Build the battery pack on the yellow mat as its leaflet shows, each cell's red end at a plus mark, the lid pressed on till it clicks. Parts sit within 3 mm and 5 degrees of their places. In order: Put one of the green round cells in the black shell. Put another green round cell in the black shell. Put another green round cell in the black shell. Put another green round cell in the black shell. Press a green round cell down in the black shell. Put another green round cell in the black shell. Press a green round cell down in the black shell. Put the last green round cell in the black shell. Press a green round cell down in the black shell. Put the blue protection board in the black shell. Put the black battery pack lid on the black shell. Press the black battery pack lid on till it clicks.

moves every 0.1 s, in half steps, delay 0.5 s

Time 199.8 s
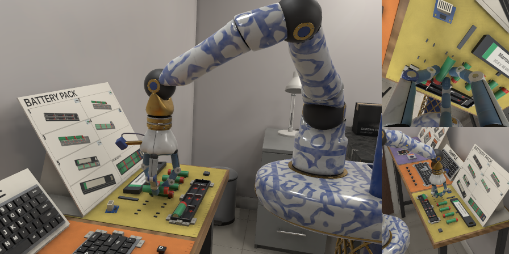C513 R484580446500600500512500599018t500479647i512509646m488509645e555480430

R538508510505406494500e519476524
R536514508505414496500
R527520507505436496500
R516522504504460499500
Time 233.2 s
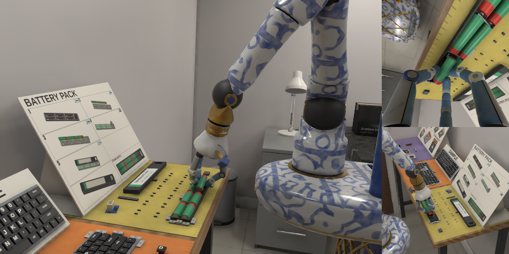C513 R511585465479596520405475520017t500480647i511510646m489510645e574462445

Rt500499499i506501501m494501501
Rt500496499i510503501m490503501
Rt500495499i510503501m489503501
Rt500496500
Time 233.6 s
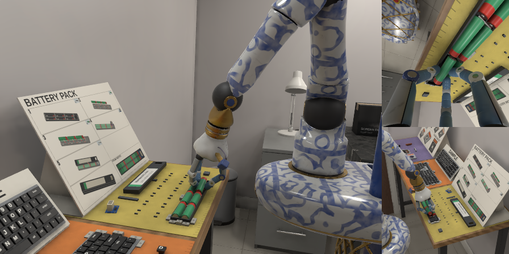C513 R510586464479596520405475520017t500480647i511509646m489510645e574462445

Ri506502501m497501500
Ri505502501
hold
hold
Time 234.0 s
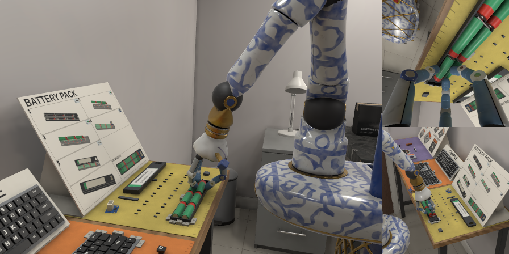C513 R510586464479596520405475520029t500476646i518511646m481511646e574462445

Ri504502502
hold
R499500498
R499488498
R500472500
R491468496i500499500
R476476488499498498500i498499499
R446486472496494493500i497499499e470512490
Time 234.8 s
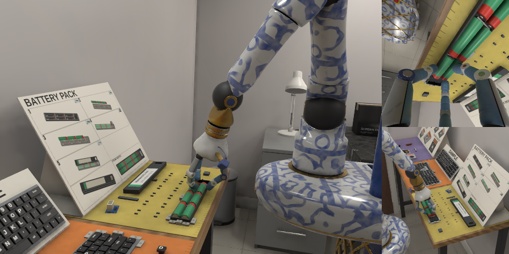C513 R510586464478596519405475520035t500474647i522513646m478512646e574462445

R415490458491492490500e439526482
R393494448488490487500
R386498444488488487500
R383500442488486487500
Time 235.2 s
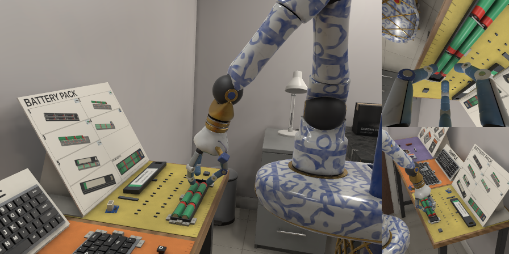C513 R509581463478596519405475520037t500474647i525514648m478512646e577460447

R383502442488486487500
R386504444488486487500
R388508445488486487500
R408512454489488491500
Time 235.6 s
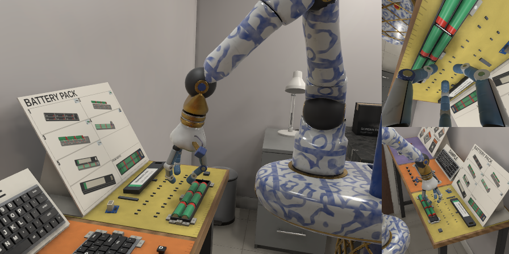C513 R491579454486598513403484515035t500474647i522513647m478512646e561468443

R437516468492492494500
R466510483
hold
hold
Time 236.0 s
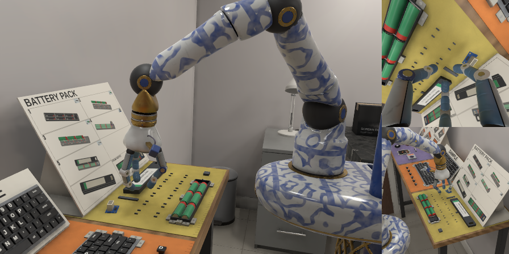C513 R466579442496600504400496507035t500474647i522513647m478512646e540484441

R500500500
hold
R501508502500496500500
R501518504500494500500
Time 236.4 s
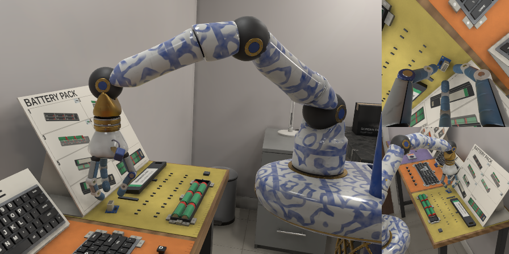C513 R455581436501600500400501502035t500474647i522513647m478512646e531493442

R501524504500496500500e498510492
R501526502t500501500i499499500
R501520502t500502499i498498499m502500499
R500514500t500504499i495497498m504498499
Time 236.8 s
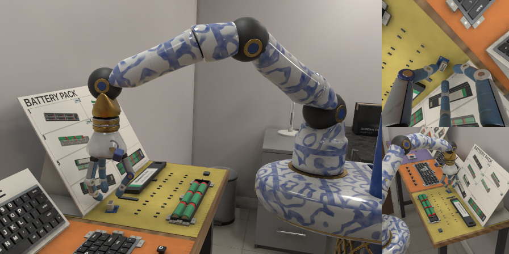C513 R455582436500600500400500502035t500474647i522513647m478512646e531493442

R500506500t500502500i498499500m502499500
Rt500502500i497499500m502499500
Rt500499501i502501501m498501501
Rt500504501i497498501m503498501
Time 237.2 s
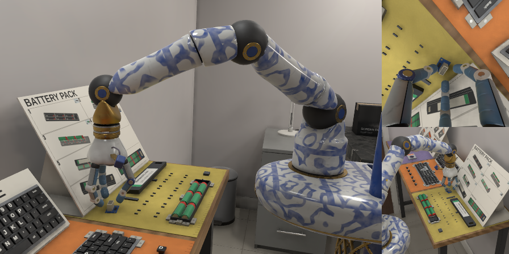C513 R455587436500600500400500499035t500474647i522513647m478512646e531495441

hold
Rt500505500i496498500
Rt500506500i495497500m505497500
Rt500506500i495497500m505497500
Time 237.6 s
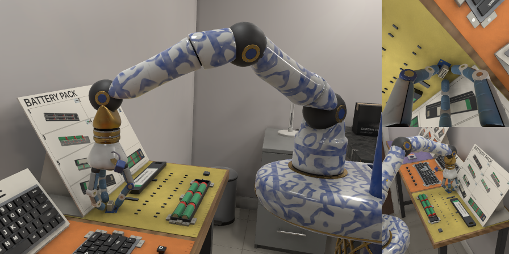C513 R455588437500600500400500499029t500477646i519511646m481511646e530495441

Rt500506500i495497500m505497500
Rt500503499i497498499m502499499
Rt500504497i495497497m505497497
hold
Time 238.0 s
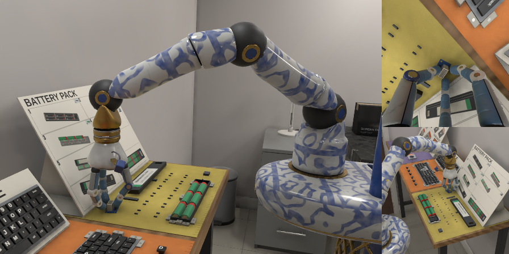C513 R455588436500600500400500499020t500482647i516509647m484509647e530495441

Ri497497497
Ri499498499m502496498
hold
hold
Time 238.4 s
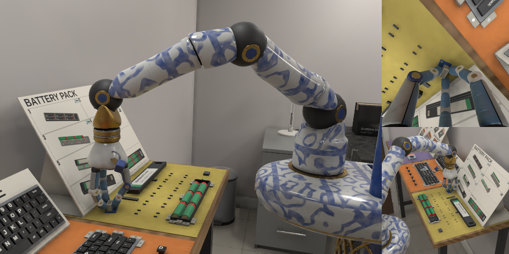C513 R455588437500600500400500499016t500484648i513508647m486509647e530495441

R500484500
R500464500i500498500
R505458503500502500500
R510462505500508500500
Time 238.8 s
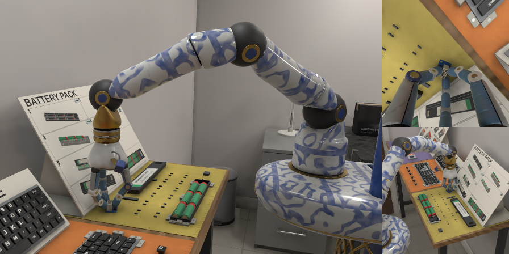C513 R455588436500600500400500499014t500484647i511508646m487509646e530495441

R527472521502526499500
R551482539502550499500
R570488555500570500500
R582490562499580498500
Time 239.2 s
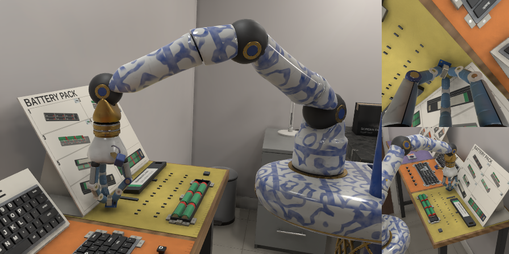C513 R455582437500600500400500500014t500484647i512508646m487509646e532493442

R585494565501584498500t500505498i501497499m501496499e555454497
R585496565501586498500e553462495
R585498565501586498500
R586498567501586498500
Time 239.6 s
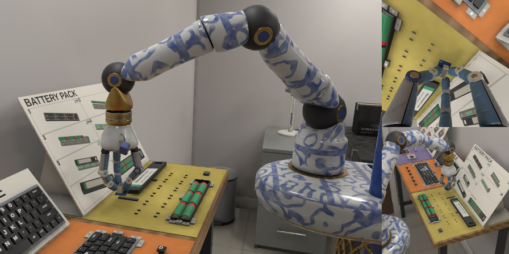C513 R465578444499600500405499532014t500484647i512508646m487509646e540483442

R586500567501586496500
R587504564501586496500
R585508565501584498500e534480503
R583510563501582498500i497498499m503499499e530484502
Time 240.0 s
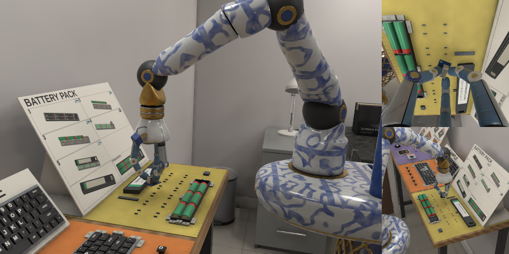C513 R483577457500600500442500582014t500484647i512507646m487509646e552473443

R566516549501566498500e515492502
R543522533499544498500e500502500
R522516519501524498500e494506495
hold
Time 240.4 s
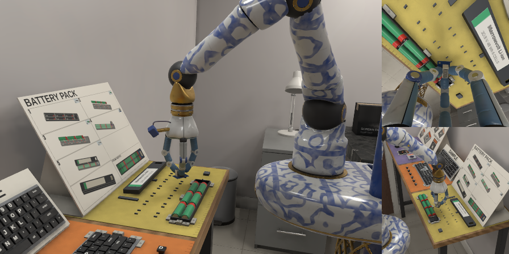C513 R502578471501600499501501600014t500486646i514507646m486506646e561467445

hold
R500500500
R500502500500500500500
R501508498505528503500
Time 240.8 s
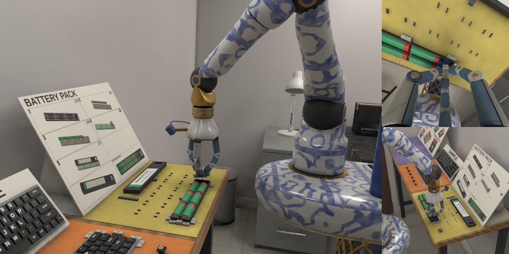C513 R512582479502600498536502593013t500486646i514507646m487507646e562466446

R504516493510564505500
R505518490510558505500i496498498
R501512496505528503500
R500508500
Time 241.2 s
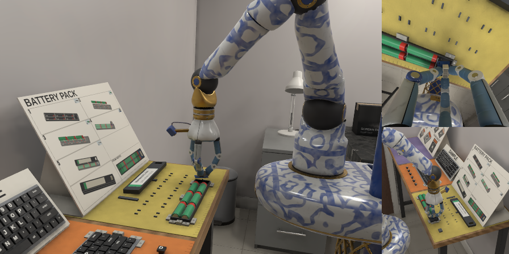C513 R512582479502600498537501593013t500486646i514507646m487507646e562466445

R500508500
R502508499
R500506500
R500504500
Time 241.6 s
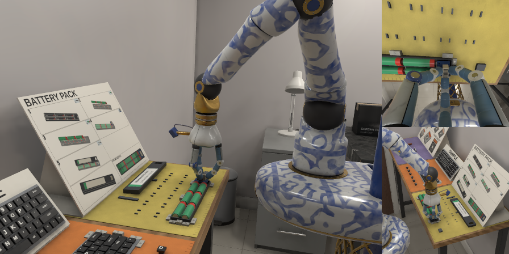C513 R513585477500600504566497575013t500486646i514507646m487507646e563470438

hold
hold
hold
Rt500502499m502500499
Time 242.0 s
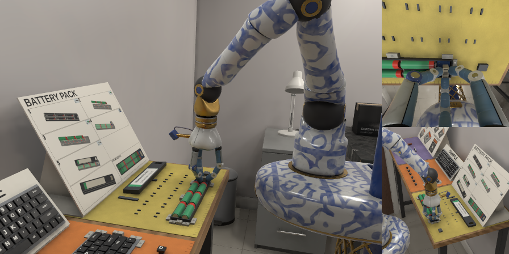C513 R513587477500600504566497575013t500486646i514507646m487507646e561471438

Rt500501500i498499500m501500500
Rt500499500i501500500m499500500
Ri501501500m499500500
Rt500498500i502501500m498501500
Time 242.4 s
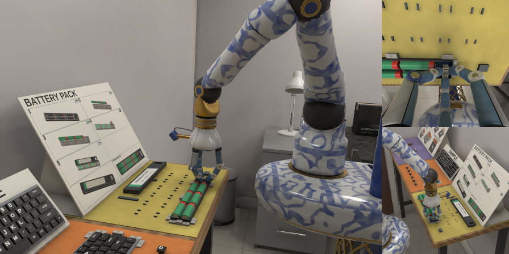C513 R513587477500600504566497575013t500486646i514507646m487507646e561471438

Rt500498500i502501500m498501500
Rt500498500
Rt500497500i501501500m498501500
Rm499501500
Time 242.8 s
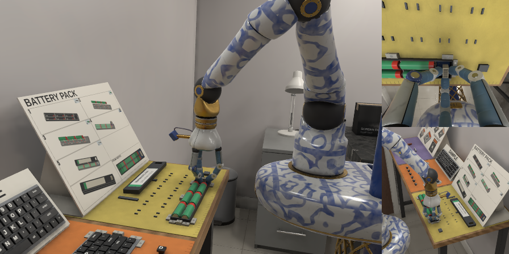C513 R513587477500600504566497575015t500485646i515508647m486507646e561471438

hold
hold
R500480500t500498501
R498462501500498500500t500495501i502502500m497502500
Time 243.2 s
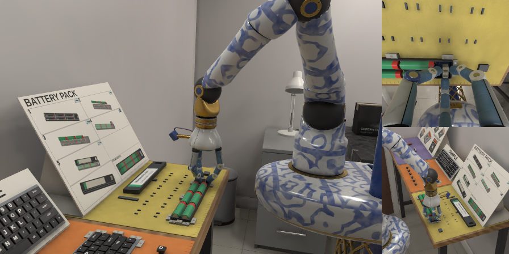C513 R513587477500600504566497575019t500483646i516509647m484508646e561471438

R492464502500488500500t500491500i507504500m492505500
R481474506500474500500t500487500i512507500m488507500
R461484509499448498500t500484500i515509500m485509501
R444490514499422498500t500482500i517510500m484510500e462498534
R430494518498406499500t500485500i514508500m486508500e453504539
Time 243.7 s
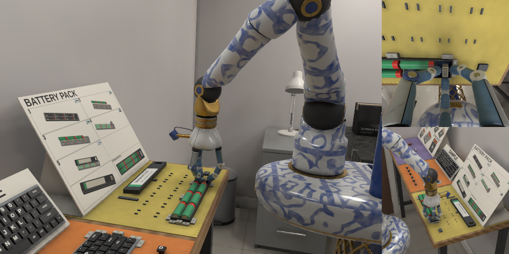C513 R513584477500600504566498575021t500481646i517509647m484509646e564469438

R426496519498400499500e450506542
R426498519498398501500e448510542
R426500517498398501500
R426502517498400501500
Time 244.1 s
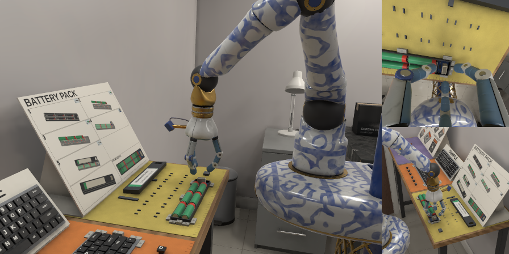C513 R507579479499600503542498591051t500465647i529517647m471516647e561467443

R426502519500400500500
R428506519500400500500
R432512516500406500500
R448516513500428500500
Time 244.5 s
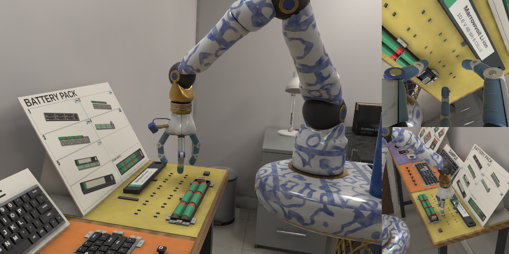C513 R491579483499600501470499595076t500454647i540523647m460523646e549470452

R465518508498452501500e471524515
R484512503498476501500
hold
hold
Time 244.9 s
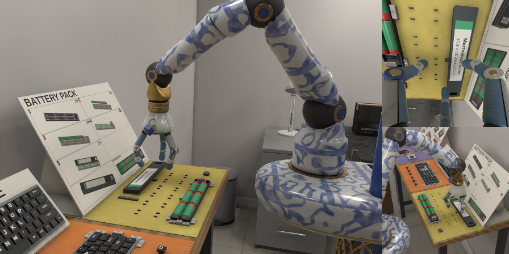C513 R476580487500600500413500550077t500453647i540523647m460523646e538476460

hold
R501512502502502501500
R501524502
R501528502500502500500
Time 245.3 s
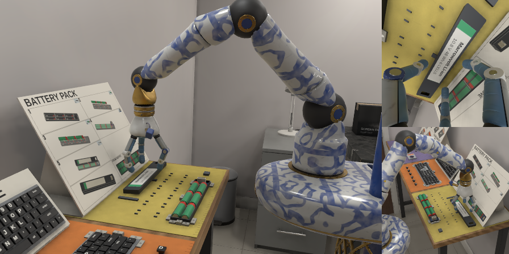C513 R469583488501600499402501521077t500453647i540523647m460523646e534479463

R501526502t500502500i498499500m502499500
R502518501t500504500i495497500m505498500
R502510499t500502500i499499500m502499500
R500504500
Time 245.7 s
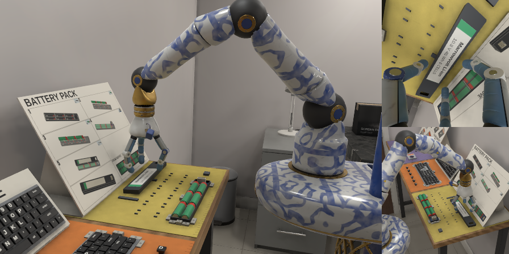C513 R469584489500600500402500522077t500453647i540523647m460523646e533480462

hold
hold
Rt500503500i497499500m502499500
Rt500509500i492496500m507496500
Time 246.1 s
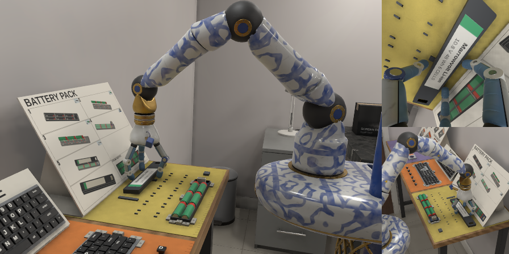C513 R469589489500600500403500522072t500456647i538522647m462522646e532482462

Rt500512500i489494500m510494500
Rt500505500i496497500m504498500
Rt500502499i498497499m502498499
Rt500503498m502497498
Rt500507498i494494498m506494498
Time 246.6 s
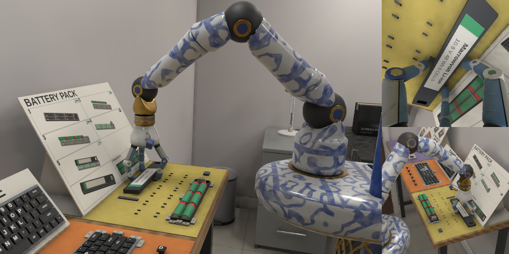C513 R469590489500600500403500522070t500457647i538522647m463522646e532482462

Rm505495499
Ri495495499
hold
hold
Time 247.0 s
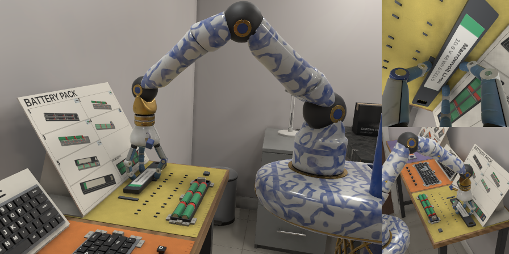C513 R469590489500600500403500522062t500461647i533520647m467520646e532482462

R500478500i497494499m503495499
R501458498
R510456491
R521466479501500502500i495496499m504496499
R544478452501500504500
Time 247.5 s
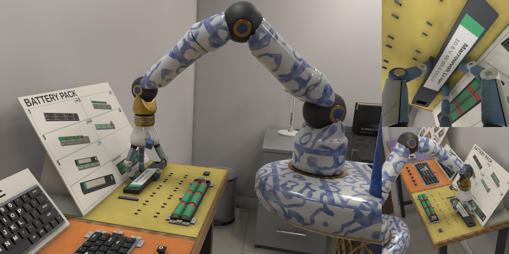C513 R469590489500600500403500522059t500461646i531520646m469520646e532482462

R570486426501500504500
R584492409501500504500
R589496405501502504500
R591502405501502504500
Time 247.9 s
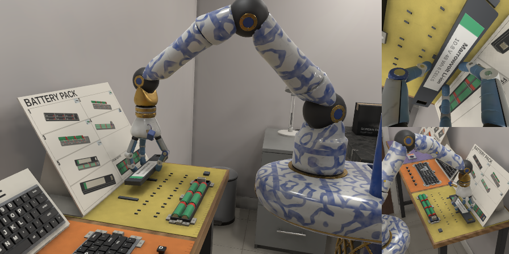C513 R471582487499600500403499522059t500461647i532519646m469519646e537477462

R587506410501500504500e572474475
R565514431499500502500e548486480
R542516457
R519512480i497495499
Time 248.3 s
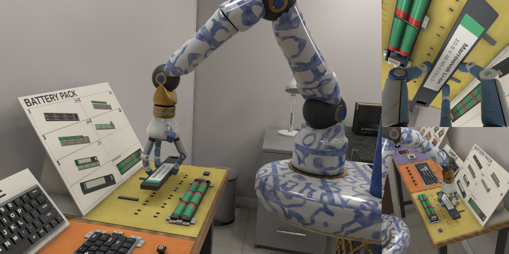C513 R487580469495600501403495523058t500461647i530520646m469519646e553467455

R507504494500500500500
hold
hold
R500504500499500496500
